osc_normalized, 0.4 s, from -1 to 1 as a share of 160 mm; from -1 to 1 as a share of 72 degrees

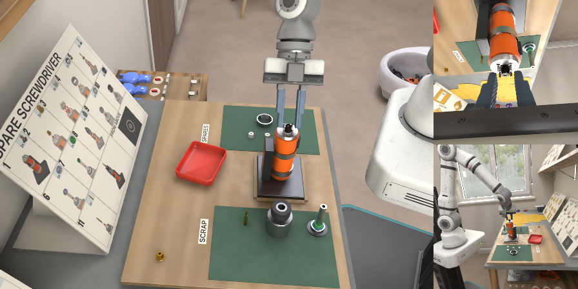R 342 279 187, -21 53 -82, -93 -37 0, 24. Camera 201 911 734, 31 -65 -70, -90 -43 1

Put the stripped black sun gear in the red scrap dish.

[-0.001, 0.001, 0.003, 0.000, 0.000, 0.000, 0.99]
